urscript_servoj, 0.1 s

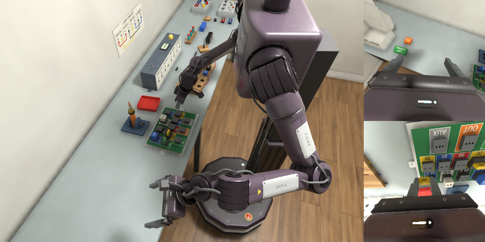R joints -9 36 -31 110 -29 -70 86, 370 -186 90, 28 -9 -95, 27 96 -1, 28. L joints -34 25 53 126 -65 -26 -121, 397 456 322, 75 2 -66, 4 -100 1, 110. Torso joints 918. Base. Camera 269 721 1051, 6 -63 -77, -100 -6 -3
servoj([-0.1537, 0.6266, -0.5412, 1.9135, -0.5091, -1.2140, 1.5071]) # right
rq_move(191) # right
servoj([-0.5907, 0.4410, 0.9190, 2.2025, -1.1273, -0.4598, -2.1034]) # left
rq_move(0) # left
set_torso([0.918])
set_base([0.000, 0.000, 0.0000])

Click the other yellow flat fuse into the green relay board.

servoj([-0.0917, 0.6351, -0.6515, 1.8524, -0.4237, -1.1818, 1.5027]) # right
rq_move(216) # right
servoj([-0.5923, 0.4385, 0.9206, 2.2046, -1.1267, -0.4585, -2.1054]) # left
set_base([0.000, 0.000, -0.0002])
